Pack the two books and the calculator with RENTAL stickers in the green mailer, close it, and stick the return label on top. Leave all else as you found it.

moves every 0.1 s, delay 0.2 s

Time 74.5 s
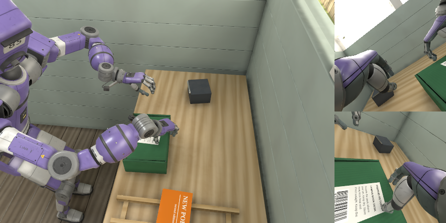C548 R494721415498600510575495566060t511507624i521582625m504583625r488583622e414684357 L477704469561579491422562511020t515471624i521436625m504436625r488436621e394676544

Rt502500501
Rt502500501
Rt502501501
Rt503502500
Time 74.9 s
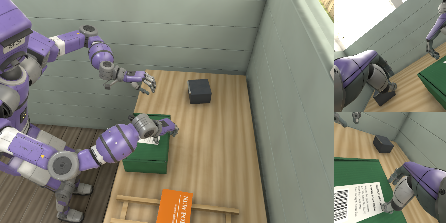C548 R494721415498600509575495566059t512508624i521582625m504583625r488583622e414684357 L477704469561579491422562512020t515471624i521436625m504436625r488436621e394676544

Rt503502500 L502501500
Rt503503500
Rt503503501
Rt504504501
hold
Rt504505500
R498507500t505505500
R496507501
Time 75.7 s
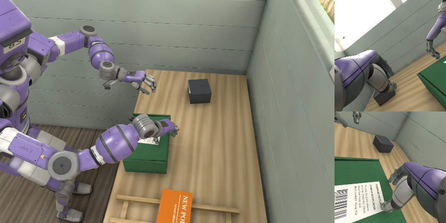C548 R494721414498600509575496566058t513509624i521582625m504583625r488583622e414684357 L477704469561579491422562512020t515471624i521436625m504436625r488436621e394676544

R494507502t505505500
R491507503
R488507503t506503501
R486506503
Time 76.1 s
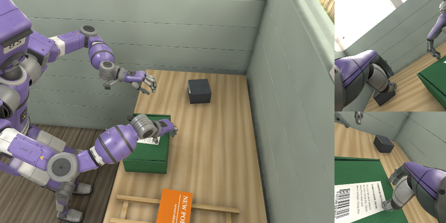C548 R491721415498600509575495566053t514514624i521582625m504583625r488583622e413685355 L477705469561579491422562512020t515471624i521436625m504436625r488436621e394676544

R485506503t506499501
R484507504t506497501
R483507504500500501500t505495501
R482506504t505493501
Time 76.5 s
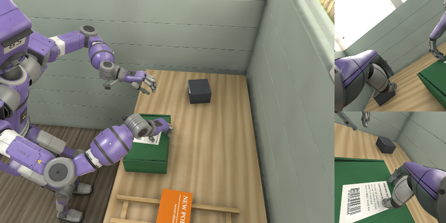C548 R486721416499600509575495566050t515518624i521582625m504583625r488583622e411687351 L477705469561579491422562512020t515471624i521436625m504436625r488436621e394676544

R482506504t504492500
R482506504501500501500t504491500
R482506503t502493500m500499500
R482506503t501494500
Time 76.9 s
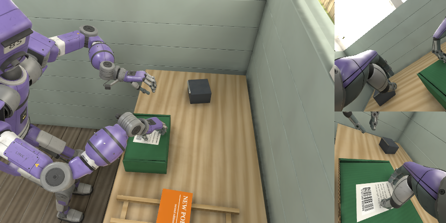C548 R479721418498600509575495566055t518513625i521582625m504583625r488583622e408689348 L478705469561579491422562512020t515471624i521436625m504436625r488436621e394676544

R483506503
R484506503501500500500t500496500
R484506503t500497500
R485506503501500500500t500497500
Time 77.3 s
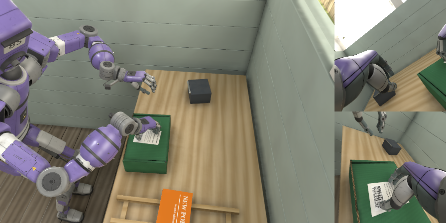C548 R473722419498600510575495566057t516510624i521582625m504583625r488583622e406691345 L478705469561579491422562512020t515471624i521436625m504436625r488436621e394676544

R487506503t501497500
R490506502
Rt504498500
hold
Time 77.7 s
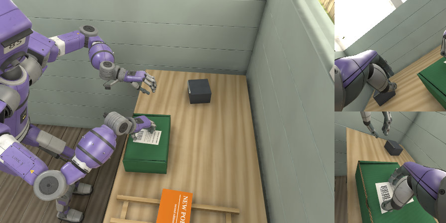C548 R468722420499599510574494567056t513511624i521582625m504582625r488583622e404692343 L478705469561579491422562512020t515471624i521436625m504436625r488436621e394676544

Rt505498501
hold
R497500500 Lt500505500i500494500m500494500r500494500
R494490500501501499500t504499501 Lt500511500i500489500m500488500r500489500
R490485500502505497500 Lt500516500i500484500m500486500r500489500
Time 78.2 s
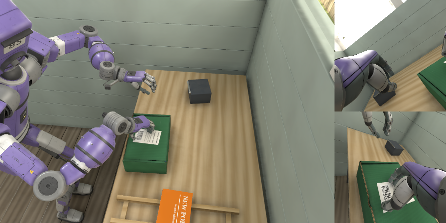C548 R468722420499599510574494567056t514510624i521582625m504582625r488583622e404692343 L477705469561579491422562512020t515471624i521436625m504436625r488436621e394676544

R484488500502510494500t498502500 Lt500513500i500488500m500488500r500488500
R479497500501513491500 Li500493500r500491500
R476500500501515490500
R475501500502516490500 Lr500498500
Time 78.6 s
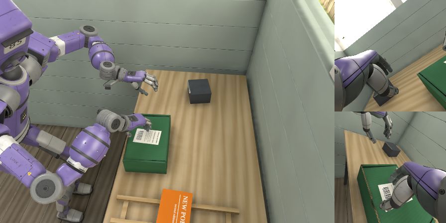C548 R463717420505599512580489559057t517510625i521582625m504582625r488583622e400694339 L478705469561579491422562512051t515486625i521420625m504420625r487421622e394676544

R475501501502517490500 Lm500499500
R475502501502517489500
R476502501502516489500
R477506501501516490500
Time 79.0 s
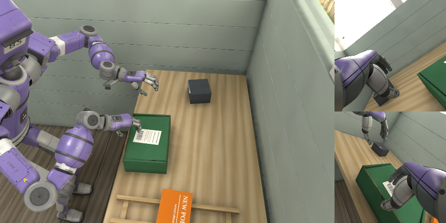C548 R453718420523597511589474538056t516511625i521582625m504582625r488583622e393703339 L478705469561579491422562512055t515488625i521419625m504418625r487418621e394676544

R478512501501517490500e487524515
R480520502501517490500e483526516
R483527502501516490500r500499500e479527518
R485529503501515490500e478526518
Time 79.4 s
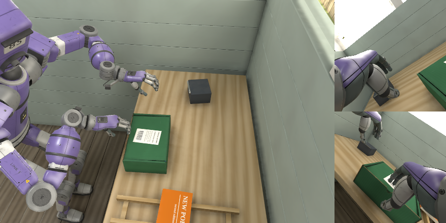C548 R444721420540592506590460515056t516511625i521582625m504582625r488583622e386713344 L478705469561579491422562512055t515488625i521419625m504418625r487418621e394676544

R488526502501513491500e481521516
R496520501501509494500
R506515500500505497500
R513510499
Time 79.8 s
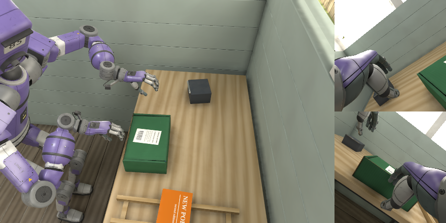C548 R438732421552585498585448496056t516511625i521582625m504582625r488583622e378722350 L478705469561579491422562512055t515488625i521419625m504418625r487418621e394676544

R516507499
R517504499
R518501499
R519501498e509494499
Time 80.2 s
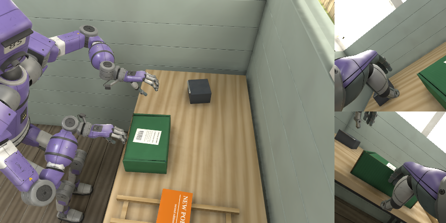C548 R443736420553585496584447493055t516511625i521582625m504580625r488583622e379722351 L478705469561579491422562512055t515488625i521419625m504418625r487418621e394676544

R520501498m500505501e510493499
R519500498m500505501e509494500
R518500498m500505500e508496501
R509497498m500505500e504497499
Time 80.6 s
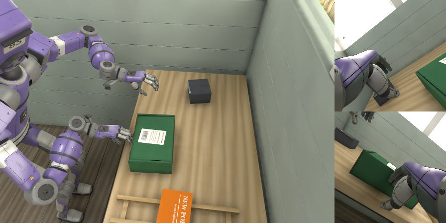C548 R451736420553584496584446494055t516511625i521582625m504580625r488583622e382720351 L478705469561579491422562512055t515488625i521419625m504418625r487418621e394676544

R494492498m500505500e499499497
R488484491501499501500e497495488
R491479479501497503500m500500501e497488475
R498473468501495504500m500498500e497478463
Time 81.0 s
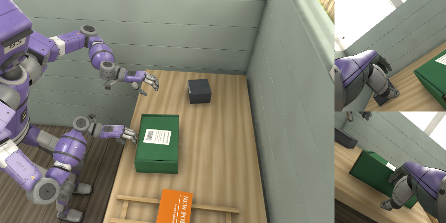C548 R451733418553585497585447494057t516511625i521582625m504585625r488583622e383719349 L478705469561579491422562512055t515488625i521419625m504418625r487418621e394676544

R502470461501494505500e495470457
R504467457501494506500e493463454
R504467456501493506500m500499500
R504468458502494506500
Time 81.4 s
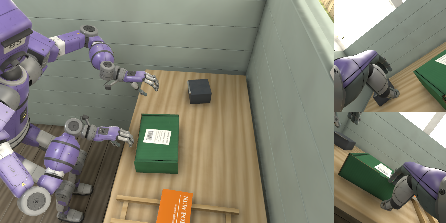C548 R451723405548588502588452499056t516511625i521582625m504583625r488583622e381707332 L478705469561579491422562512055t515488625i521419625m504418625r487418621e394676544

R504468459502494506500
R504471463501495505500
R503478472501496503500
R502487482501497502500
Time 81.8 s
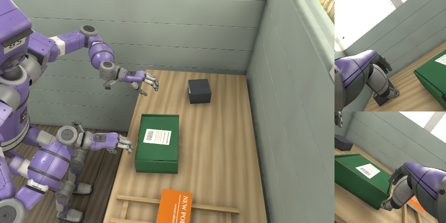C548 R453709388540591508591459506056t516511625i521582625m504582625r488582622e373690316 L478705469561579491422562512055t515488625i521419625m504418625r487418621e394676544

hold
R500499498
hold
hold
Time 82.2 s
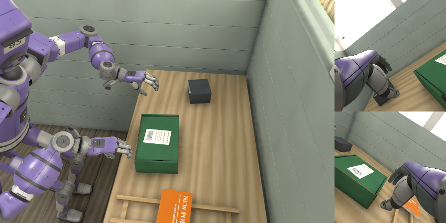C548 R453704381538592510592462509056t516511625i521582625m504582625r488582622e370685313 L478705469561579491422562512055t515488625i521419625m504418625r487418621e394676544

hold
hold
R500501501 L499500500
hold
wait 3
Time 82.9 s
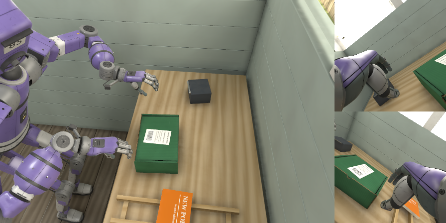C548 R453704381537592510592462509056t516511625i521582625m504582625r488582622e370685313 L477705469561579491422562512055t515488625i521419625m504418625r487418621e394676544

hold
hold
hold
hold
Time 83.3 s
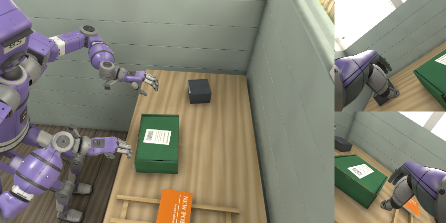C548 R453704381538592510592462509056t516511625i521582625m504582625r488582622e370685313 L477705469561579491422562512055t515488625i521419625m504418625r487418621e394676544

hold
hold
hold
hold
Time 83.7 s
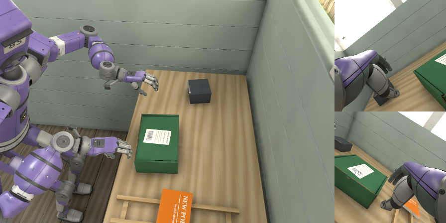C548 R453704381538592510592462509056t516511625i521582625m504582625r488582622e370685313 L477705469561579491422562512055t515488625i521419625m504418625r487418621e394676544

done
